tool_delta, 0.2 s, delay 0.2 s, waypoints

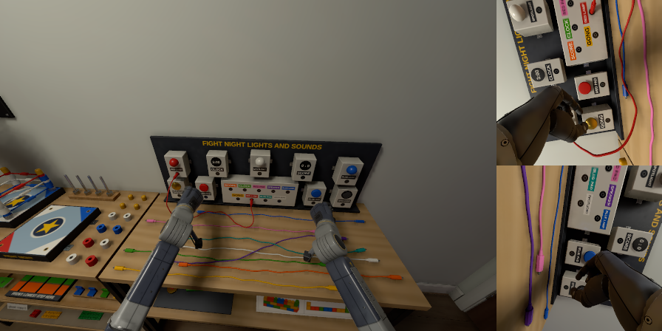R 320 543 480, 75 47 46, -45 -15 88, 8, tips 15 31 124, 16 63 125, 6 44 74, -10 40 66, -21 39 60. L -249 494 525, -63 44 64, -63 20 -75, 8, tips 15 -30 124, 15 -63 126, 6 -43 74, -10 -40 66, -21 -39 60. Base. Camera 627, 0 54 84, 100 0 0

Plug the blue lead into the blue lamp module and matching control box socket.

R457466578528502518499t500501500i499501500m500500500r500500500l500500500 L544483515476501485501t500500500i500500500m500500500r500500500l500500500 B500500500
